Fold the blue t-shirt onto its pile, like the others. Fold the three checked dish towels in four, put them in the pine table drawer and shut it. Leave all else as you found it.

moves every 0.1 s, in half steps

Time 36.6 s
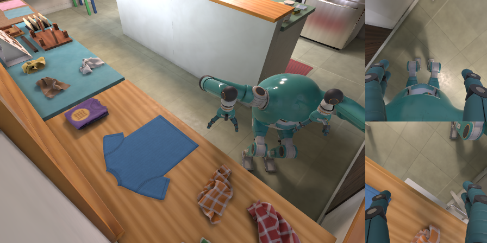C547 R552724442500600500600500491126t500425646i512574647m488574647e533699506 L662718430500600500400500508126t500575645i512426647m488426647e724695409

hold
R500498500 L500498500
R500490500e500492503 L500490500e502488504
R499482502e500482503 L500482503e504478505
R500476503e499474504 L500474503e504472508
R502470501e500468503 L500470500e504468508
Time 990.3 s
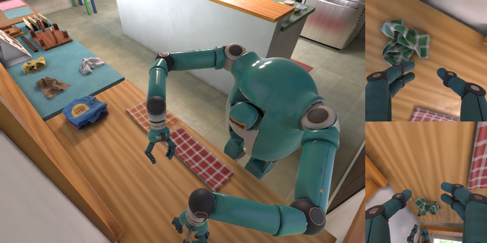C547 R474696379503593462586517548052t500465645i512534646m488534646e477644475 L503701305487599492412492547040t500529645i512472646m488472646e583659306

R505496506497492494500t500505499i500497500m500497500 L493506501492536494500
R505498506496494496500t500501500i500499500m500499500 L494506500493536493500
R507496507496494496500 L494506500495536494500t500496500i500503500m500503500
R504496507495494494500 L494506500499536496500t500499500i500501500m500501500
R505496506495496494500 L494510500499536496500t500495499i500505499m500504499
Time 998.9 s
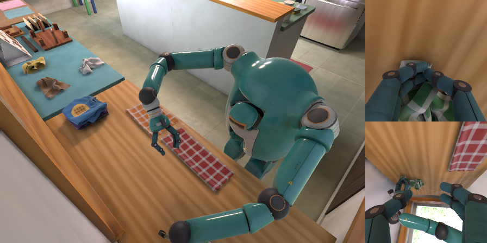C547 R482690387534576444577512563049t500466645i512533647m488533646e478654491 L496739300500600500548500588000t500504641i512495644m488494644e567668318

L500468511
L501468513
L502470514t500481488i500517491
L502470517
L502472520
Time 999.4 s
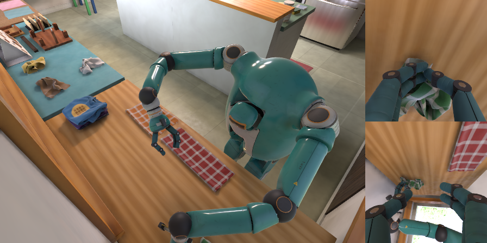C547 R482691387534576444577512563049t500466645i512533647m488533646e478654491 L496730304500600500548500588000t500504641i512495644m488494644e569665315

L504474519
L502484511
hold
hold
hold
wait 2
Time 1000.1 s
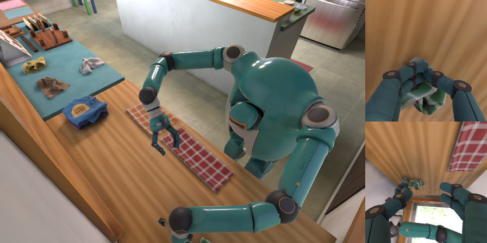C547 R482691387534576444577512563049t500466645i512533647m488533646e478654491 L496727306500600500548500588000t500504641i512495644m488494644e570663314

R497500511499502499500 L501470507500486503500
R492498524494506497500 L499438514498472504500
R492496529494506497500 L501424516498468507500
R495498530494506497500 L502428520498468507500
R493500525494506497500 L502432517500466506500
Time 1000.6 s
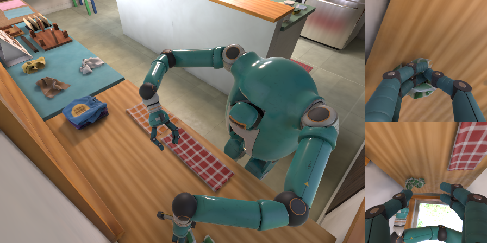C547 R481690393532573440580512558049t500466645i512533647m488533646e480655499 L496710310494600498525504597000t500504641i512495644m488494644e573658311

R491498525496508496500 L501432518500466506500
R492498524496508496500 L501436521500468506500
R494498522494506497500 L501438521500468506500e502484496
R494496520494504497500 L501442521503468506500e500488497
R494496520494504497500 L501444521505466506500
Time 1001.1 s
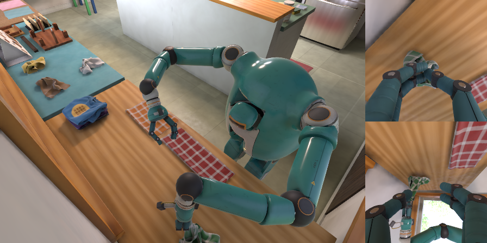C547 R479689399531569434584512553049t500466645i512533647m488533646e482655507 L497693315490599496494503600000t500504641i512495644m488495644e574652309

R494496520494504497500 L502446520507466507500
R494496520494502497500 L502448523507466507500
R492496518496502496500 L502450523507466507500
R492496518496504496500 L501452524507466507500
R492496518494504497500 L501454524507466507500e503476497
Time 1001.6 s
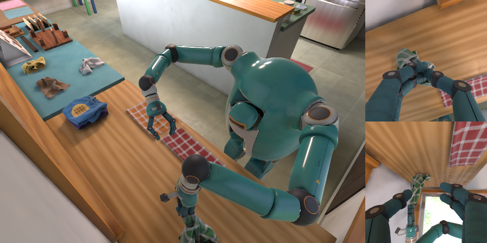C547 R477688404531565430586512549049t500466645i512533647m488533646e484656513 L497680322483599498462496592000t500504641i512495644m488495644e575648308

R495494518496502498500 L502452526507466507500e506466497
R495494515496502498500 L503454527507468507500e504470499
R494494517494502497500 L503454524507468507500t500481488m500517491
R494498514496504496500 L502458526508466506500e500474500
R494494511494504497500 L502454526507466507500e503464500
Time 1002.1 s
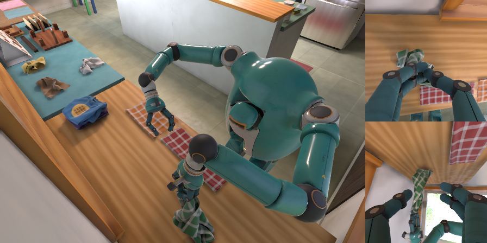C547 R475686408531561427588512547049t500466645i512533647m488533646e487656519 L497667329477597497436487576000t500504641i512495644m488495644e575640308

R495494513494502497500 L502454526507466507500e501468501
R495494513494502497500 L502454526507466507500e498474504
R494496508496504496500 L502456526507466507500e498468504
R496494504494504497500 L502452526508468509500e501458504
R498496504 L502452523510468507500e500464506
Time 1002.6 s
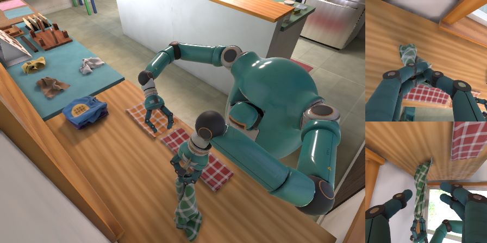C547 R474685410530556423589512544049t500466645i512533647m488533646e489656522 L498654335470595495417477551000t500504641i512495644m488495644e575630309

R498494504496500498500 L502452523512468508500
R496494504 L502452526515468508500
R496496504497500497500 L502452526515468508500
R497494503496500498500 L501452524515468508500
R497494503496498498500 L501452524515470508500e501468507
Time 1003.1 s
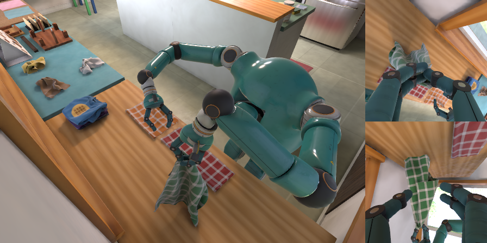C547 R473683411531553421589512543049t500466645i512533647m488533646e490657523 L498641342464593498408465520000t500504641i512495644m488495644e574624311

R497496503497500497500 L503452524514470509500e507458507
R497496503497500497500 L503452524512468508500e504462510
R498494504496500498500 L503450524515468508500
R497494503496500498500 L501452524515468508500
R499494501496500498500 L501452524515468508500
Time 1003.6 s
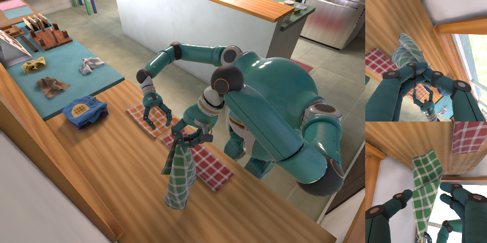C547 R473681412532550419589512543049t500466645i512533647m488533646e490658524 L498628349458591498410458488000t500503641i512495644m488495644e575615313

R499496501 L502452526514470509500
R499496501497500497500 L503452524512470508500
R499494501496498498500 L502452526514468506500
R500494500496498498500 L502452526515468508500e502462520
R500496500497500497500 L502456523514470509500e511458517
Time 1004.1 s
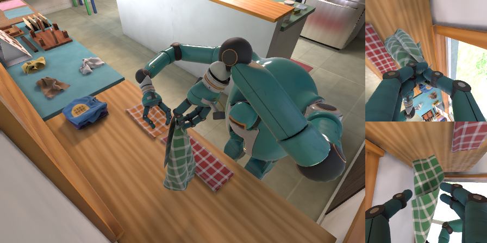C547 R472680412534547418589511544049t500466645i512533647m488533646e490659524 L499614356452587497422455457000t500503641i512495644m488495644e573607318

R500496500 L501472513508482506500e510470510
L500494503
L499500499
R500498500499500501500
R501500501
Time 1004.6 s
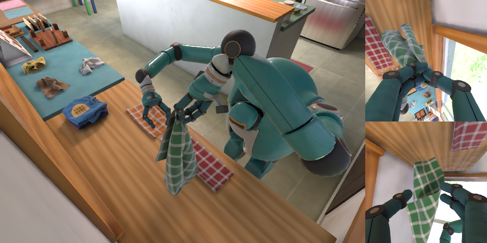C547 R472680412534546418589511543049t500466645i512533647m488533646e490659524 L499612357451587496425455452000t500503641i512495644m488495644e575603320

hold
hold
R499500499
L499500499
L494500497
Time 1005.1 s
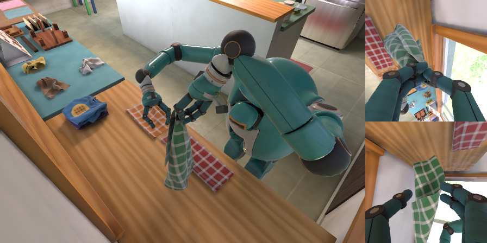C547 R472679412534546418589511543049t500466645i512533647m488533646e491659524 L498612356451587496425455452000t500503641i512495644m488495644e575603320

L493498496
hold
hold
L500500500
hold
